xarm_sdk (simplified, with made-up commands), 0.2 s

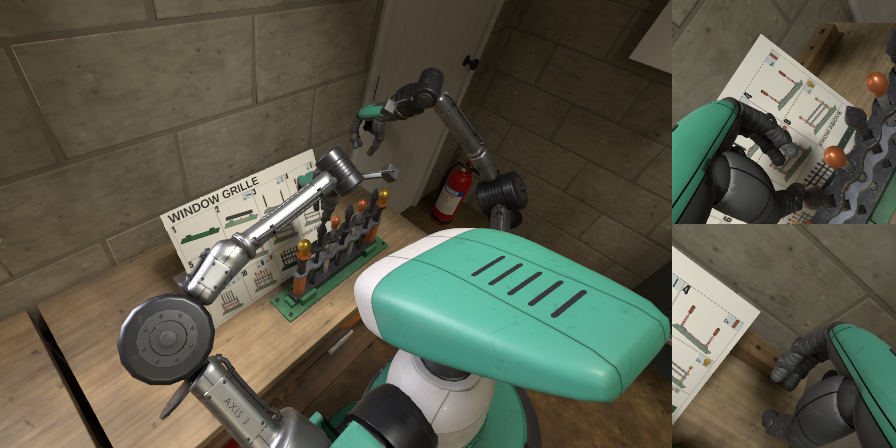R 521 -318 327, 0 2 -100, 100 1 0, 25, tips 15 27 125, 23 67 125, 6 67 125, -10 40 66, -22 39 60. L 451 -112 277, -1 -2 -100, -86 52 0, 24, tips 16 -28 123, 24 -67 125, 7 -67 126, -10 -40 66, -22 -39 59. Base. Camera 98 322 815, 41 -57 -71, -71 -69 15
right.set_servo_cartesian([520.7, -318.0, 327.1, 179.8, -1.0, 90.7])
right.set_gripper_position(222)
right.move_thumb(14.9, 26.6, 124.5)
right.move_index(23.4, 66.8, 125.3)
right.move_middle(6.2, 66.6, 125.3)
right.move_ring(-9.6, 40.5, 65.9)
right.move_little(-21.6, 39.1, 59.6)
left.set_servo_cartesian([450.7, -111.8, 277.4, 179.9, -1.4, -121.1])
left.set_gripper_position(210)
left.move_thumb(15.5, -28.3, 123.4)
left.move_index(23.8, -66.8, 125.5)
left.move_middle(6.9, -67.1, 125.5)
left.move_ring(-9.9, -40.0, 65.7)
left.move_little(-21.7, -38.9, 59.2)
base.move(0.0, 0.0, 0.0)

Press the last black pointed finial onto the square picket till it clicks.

right.set_servo_cartesian([523.3, -318.6, 326.4, 179.9, -1.0, 90.7])
right.set_gripper_position(220)
right.move_thumb(14.9, 26.1, 124.4)
right.move_index(23.4, 66.8, 125.2)
right.move_middle(6.2, 66.5, 125.4)
right.move_ring(-9.5, 40.0, 65.3)
right.move_little(-21.4, 39.1, 58.9)
left.set_servo_cartesian([452.1, -111.3, 259.8, 179.9, -0.9, -121.1])
left.set_gripper_position(342)
left.move_thumb(15.5, -12.7, 126.5)
left.move_index(23.8, -68.4, 125.5)
left.move_middle(6.8, -67.8, 125.5)
left.move_ring(-10.0, -40.0, 65.9)
left.move_little(-21.4, -39.0, 59.1)
